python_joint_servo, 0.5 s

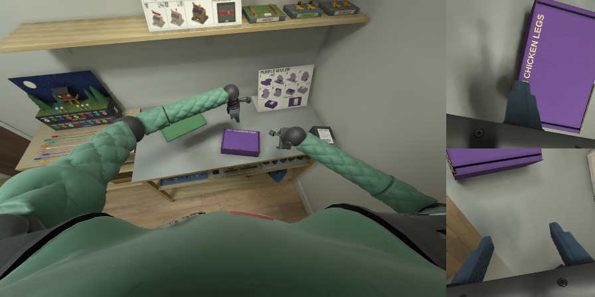R joints 6 56 -35 124 23 -72 -32, 606 -350 163, 49 -5 -87, 86 -11 49, 76. L joints 56 17 -76 85 66 -76 -36, 761 -120 171, -3 -26 -97, -99 15 0, 0. Torso joints 945. Base. Camera 132 -7 888, 51 -2 -86, -3 -100 0
right.servo_j([0.106, 0.983, -0.611, 2.164, 0.398, -1.257, -0.555])
right.gripper.move(0.076)
left.servo_j([0.975, 0.304, -1.333, 1.484, 1.147, -1.334, -0.621])
left.gripper.move(0.000)
torso.move(0.945)
base.move(0.000, 0.000, 0.000)

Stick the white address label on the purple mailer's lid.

right.servo_j([-0.196, 1.188, -0.447, 2.085, 0.130, -0.807, -0.356])
right.gripper.move(0.054)
left.servo_j([0.966, 0.323, -1.333, 1.532, 1.142, -1.345, -0.596])
